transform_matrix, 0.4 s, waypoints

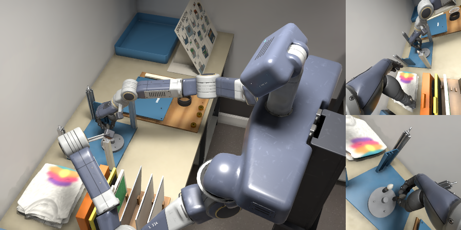R 702 -85 897, 1 -3 -100, 91 41 0, 10, tips 14 32 124, 24 56 125, 6 59 124, -10 43 56, -22 42 51. L 571 189 1082, 0 0 -100, -77 63 0, 96, tips 15 12 123, 21 -106 124, 4 -106 125, -13 -107 122, -28 -104 102. Base. Camera -48 700 2055, 34 -61 -72, -88 -48 0
right matrix: -0.411 0.912 0.011 0.702 0.911 0.411 -0.031 -0.085 -0.033 -0.003 -0.999 0.897; gripper: 0.010; thumb: 0.014 0.032 0.124; index: 0.024 0.056 0.125; middle: 0.006 0.059 0.124; ring: -0.010 0.043 0.056; little: -0.022 0.042 0.051
left matrix: -0.635 -0.773 -0.004 0.571 -0.773 0.635 -0.002 0.189 0.004 0.002 -1.000 1.082; gripper: 0.096; thumb: 0.015 0.012 0.123; index: 0.021 -0.106 0.124; middle: 0.004 -0.106 0.125; ring: -0.013 -0.107 0.122; little: -0.028 -0.104 0.102
base: 0.000 0.000 0.000

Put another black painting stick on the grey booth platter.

right matrix: -0.409 0.912 0.018 0.702 0.911 0.409 -0.056 -0.085 -0.058 -0.007 -0.998 0.892; gripper: 0.000; thumb: 0.015 0.041 0.122; index: 0.023 0.053 0.124; middle: 0.006 0.052 0.121; ring: -0.011 0.042 0.056; little: -0.021 0.041 0.051
left matrix: -0.635 -0.773 -0.004 0.571 -0.773 0.635 -0.001 0.189 0.003 0.002 -1.000 1.082
